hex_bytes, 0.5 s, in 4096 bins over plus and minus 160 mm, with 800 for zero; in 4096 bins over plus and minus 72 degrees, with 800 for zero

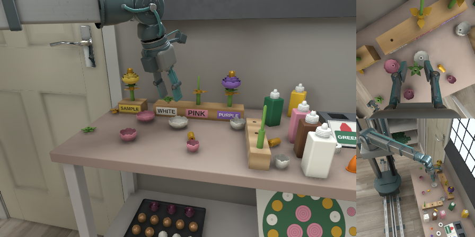R -25 176 612, 21 94 26, 78 0 -63, 41. Base. Camera 1077, -1 38 92, 100 1 0

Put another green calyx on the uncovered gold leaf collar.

CD98AF77C8387FF765A77800800800
